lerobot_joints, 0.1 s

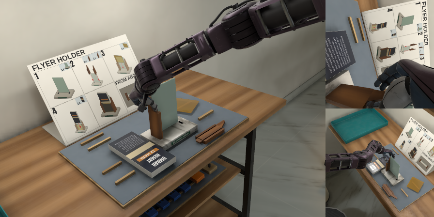R joints 61 34 -88 52 28 -60 48, 601 -363 147, -19 -51 -84, 96 -26 -6, 29, tips 13 15 105, 18 56 105, 3 58 105, -11 56 102, -23 58 92. Torso joints 866. Base. Camera 204 427 634, 35 -80 -49, -93 -36 -8
{"j1.pos": 61.3, "j2.pos": 33.9, "j3.pos": -87.9, "j4.pos": 51.9, "j5.pos": 28.2, "j6.pos": -60.5, "j7.pos": 48.0, "grip.pos": 36, "thumb_x.pos": 13.0, "thumb_y.pos": 15.5, "thumb_z.pos": 104.6, "index_x.pos": 17.6, "index_y.pos": 55.7, "index_z.pos": 105.4, "middle_x.pos": 3.3, "middle_y.pos": 57.8, "middle_z.pos": 105.1, "ring_x.pos": -10.5, "ring_y.pos": 56.2, "ring_z.pos": 101.9, "little_x.pos": -23.1, "little_y.pos": 58.0, "little_z.pos": 91.6, "t1.pos": 866.5, "forward.pos": 0.0, "left.pos": 0.0, "turn_left.pos": 0.0}

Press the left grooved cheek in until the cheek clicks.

{"j1.pos": 61.1, "j2.pos": 35.3, "j3.pos": -88.1, "j4.pos": 54.5, "j5.pos": 28.4, "j6.pos": -60.2, "j7.pos": 46.9, "grip.pos": 30, "thumb_x.pos": 13.0, "thumb_y.pos": 20.5, "thumb_z.pos": 104.6, "index_x.pos": 17.6, "index_y.pos": 53.7, "index_z.pos": 105.4, "middle_x.pos": 4.3, "middle_y.pos": 57.8, "middle_z.pos": 105.1, "ring_x.pos": -10.5, "ring_y.pos": 55.8, "ring_z.pos": 101.9, "little_x.pos": -23.0, "little_y.pos": 58.3, "little_z.pos": 91.6, "t1.pos": 866.5, "forward.pos": 0.1, "left.pos": -0.1, "turn_left.pos": 0.0}
